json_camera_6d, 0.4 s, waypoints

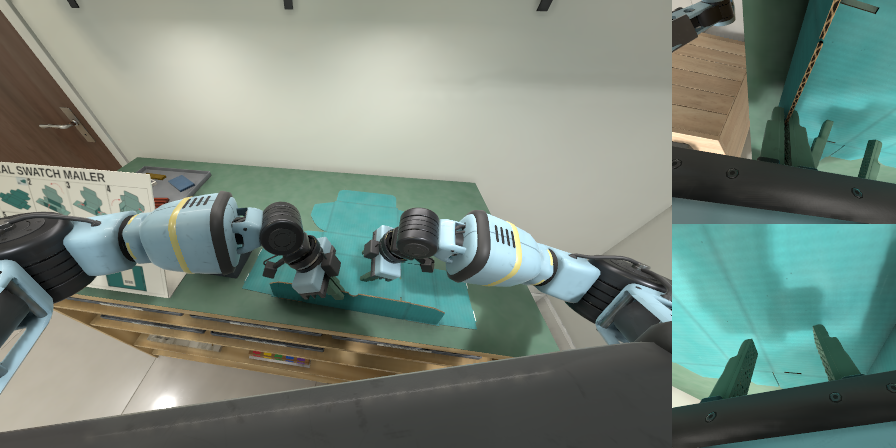R 78 106 579, -33 43 84, -13 86 -49, 60. L 5 150 492, 46 69 56, 18 -69 70, 3. Base. Head -7 46. Camera 1410, 0 -70 -72
{"right": {"position": [0.078, 0.106, 0.579], "rotation": [0.934, 0.272, 0.233, -0.129, 0.862, -0.490], "gripper": 0.060}, "left": {"position": [0.005, 0.150, 0.492], "rotation": [-0.870, 0.223, 0.439, 0.179, -0.687, 0.704], "gripper": 0.003}, "base": [0.000, 0.000, 0.000], "head": [-0.119, 0.799]}

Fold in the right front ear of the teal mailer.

{"right": {"position": [0.124, 0.075, 0.511], "rotation": [0.924, 0.306, 0.230, -0.145, 0.835, -0.531], "gripper": 0.060}, "left": {"position": [0.004, 0.153, 0.497], "rotation": [-0.873, 0.218, 0.436, 0.176, -0.693, 0.699], "gripper": 0.000}, "base": [0.000, 0.000, 0.000], "head": [-0.120, 0.799]}
